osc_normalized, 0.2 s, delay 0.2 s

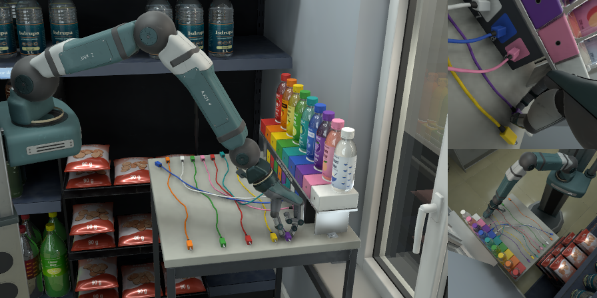R 556 -417 16, -12 -25 -96, 94 -33 -3, 0, tips 15 36 124, 16 58 125, 6 44 71. Base. Camera -174 -1384 752, 45 80 -39, 87 -48 1

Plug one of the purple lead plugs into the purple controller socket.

[-0.019, 0.073, 0.189, -0.033, 0.092, 0.140, 1.00, -0.003, -0.057, 0.021, -0.014, 0.056, 0.025, 0.000, 0.000, -0.016, 0.000, 0.000, 0.000]
